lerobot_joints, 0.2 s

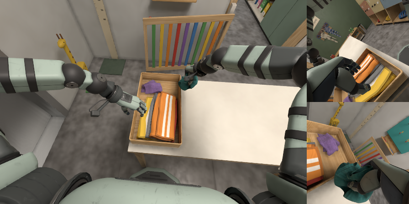R joints 115 21 41 86 29 -1 -41, 603 -129 142, -8 -2 -100, 94 34 -8, 9, tips 13 20 105, 18 42 105, 3 42 106, -11 40 102. L joints 125 49 43 126 21 -19 -103, 376 106 175, 1 -7 -100, 3 100 -7, 46, tips 13 -10 105, 17 -69 105, 3 -69 105, -10 -69 102. Torso joints 748. Base. Head 5 58. Camera 124 7 686, 52 5 -85, 9 -100 0
{"right_j1.pos": 114.8, "right_j2.pos": 21.3, "right_j3.pos": 41.1, "right_j4.pos": 86.4, "right_j5.pos": 28.7, "right_j6.pos": -1.4, "right_j7.pos": -40.9, "right_grip.pos": 11, "right_thumb_x.pos": 13.4, "right_thumb_y.pos": 20.2, "right_thumb_z.pos": 104.7, "right_index_x.pos": 17.7, "right_index_y.pos": 41.6, "right_index_z.pos": 105.3, "right_middle_x.pos": 3.2, "right_middle_y.pos": 42.1, "right_middle_z.pos": 105.6, "right_ring_x.pos": -11.0, "right_ring_y.pos": 40.0, "right_ring_z.pos": 102.5, "left_j1.pos": 124.8, "left_j2.pos": 49.0, "left_j3.pos": 42.6, "left_j4.pos": 125.6, "left_j5.pos": 21.2, "left_j6.pos": -19.3, "left_j7.pos": -103.3, "left_grip.pos": 57, "left_thumb_x.pos": 12.8, "left_thumb_y.pos": -10.0, "left_thumb_z.pos": 104.7, "left_index_x.pos": 17.5, "left_index_y.pos": -68.6, "left_index_z.pos": 105.5, "left_middle_x.pos": 3.1, "left_middle_y.pos": -68.8, "left_middle_z.pos": 105.4, "left_ring_x.pos": -10.2, "left_ring_y.pos": -69.2, "left_ring_z.pos": 101.9, "t1.pos": 747.9, "forward.pos": 0.0, "left.pos": 0.0, "turn_left.pos": 0.0, "pan.pos": 5.0, "tilt.pos": 58.1}

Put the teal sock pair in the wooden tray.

{"right_j1.pos": 112.3, "right_j2.pos": 16.7, "right_j3.pos": 42.0, "right_j4.pos": 80.9, "right_j5.pos": 29.2, "right_j6.pos": -3.4, "right_j7.pos": -39.6, "right_grip.pos": 1, "right_thumb_x.pos": 14.1, "right_thumb_y.pos": 37.6, "right_thumb_z.pos": 100.1, "right_index_x.pos": 16.7, "right_index_y.pos": 32.5, "right_index_z.pos": 101.6, "right_middle_x.pos": 3.7, "right_middle_y.pos": 37.5, "right_middle_z.pos": 103.4, "right_ring_x.pos": -10.5, "right_ring_y.pos": 38.4, "right_ring_z.pos": 101.8, "left_j1.pos": 124.9, "left_j2.pos": 49.0, "left_j3.pos": 42.6, "left_j4.pos": 125.7, "left_j5.pos": 21.2, "left_j6.pos": -19.2, "left_j7.pos": -103.3, "left_grip.pos": 58, "left_thumb_x.pos": 12.9, "left_thumb_y.pos": -9.7, "left_thumb_z.pos": 105.0, "left_index_x.pos": 17.9, "left_index_y.pos": -68.9, "left_index_z.pos": 105.5, "left_middle_x.pos": 3.2, "left_middle_y.pos": -68.9, "left_middle_z.pos": 105.4, "left_ring_x.pos": -10.1, "left_ring_y.pos": -69.0, "left_ring_z.pos": 101.7, "t1.pos": 747.9, "forward.pos": 0.0, "left.pos": 0.1, "turn_left.pos": 0.0, "pan.pos": 5.0, "tilt.pos": 58.0}
